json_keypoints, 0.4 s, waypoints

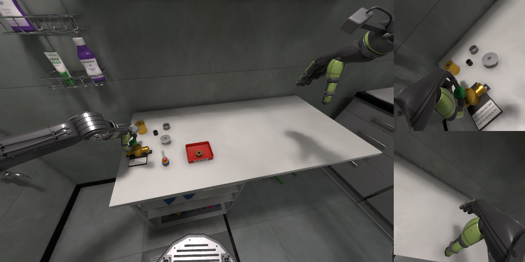R 474 -364 307, 0 0 -100, 100 0 0, 96, tips 15 -12 123, 21 106 124, 4 106 125, -13 107 122, -28 104 102. L 486 268 59, 0 1 -100, -100 1 0, 16, tips 17 -25 107, 17 -66 108, 6 -45 63, -10 -42 57, -22 -42 52. Camera 104 -2 494, 72 -1 -69, -2 -100 0
{"right": {"points": [474.8, -364.1, 426.5, 416.5, -364.0, 306.7, 532.5, -364.0, 306.3], "thumb": [14.9, -12.0, 123.1], "index": [21.1, 105.6, 124.2], "middle": [4.0, 106.3, 125.3], "ring": [-12.5, 106.7, 121.6], "little": [-28.1, 104.4, 102.2]}, "left": {"points": [485.7, 266.1, 178.5, 468.4, 268.0, 58.5, 503.9, 267.5, 58.6], "thumb": [16.9, -24.9, 106.7], "index": [17.2, -66.3, 108.2], "middle": [6.4, -44.6, 63.5], "ring": [-9.9, -42.3, 56.8], "little": [-22.1, -41.6, 51.7]}}

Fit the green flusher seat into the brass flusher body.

{"right": {"points": [474.7, -364.2, 426.5, 416.4, -364.2, 306.7, 532.4, -364.2, 306.3]}, "left": {"points": [472.0, 244.8, 173.4, 461.9, 257.0, 53.4, 493.5, 256.4, 54.9], "thumb": [16.3, -26.7, 105.4], "index": [17.7, -60.6, 105.7], "middle": [6.4, -44.6, 63.3], "ring": [-10.0, -42.3, 56.8], "little": [-21.8, -41.6, 51.9]}}
